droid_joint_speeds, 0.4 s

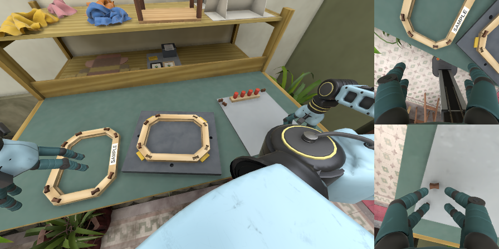R joints 77 139 -100 100 97 -71 -36, 87 -646 941, 0 0 -100, 100 -8 0, 29, tips 18 -23 131, 19 23 131, -19 23 131, -19 -23 131. L joints 104 49 -86 119 -74 98 -18, 383 145 1106, 0 0 -100, 0 -100 0, 112, tips 19 66 131, 19 -66 131, -19 -66 131, -19 66 131. Torso joints 735. Base. Head -39 52. Camera 110 -49 1429, 48 -39 -79, -62 -78 0

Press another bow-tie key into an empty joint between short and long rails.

[0.02, -0.02, -0.06, -0.06, 0.00, 0.04, -0.04, 0.74, 0.000, 0.000, 0.000, 0.000, 0.000, 0.000, 0.000, 0.000, 0.000, 0.000, 0.000, 0.000, 0.00, 0.00, 0.00, 0.00, 0.00, 0.00, 0.00, 0.00, 0.000, 0.000, 0.000, 0.000, 0.000, 0.000, 0.000, 0.000, 0.000, 0.000, 0.000, 0.000, 0.000, 0.000, 0.000, 0.000, 0.00, 0.00]
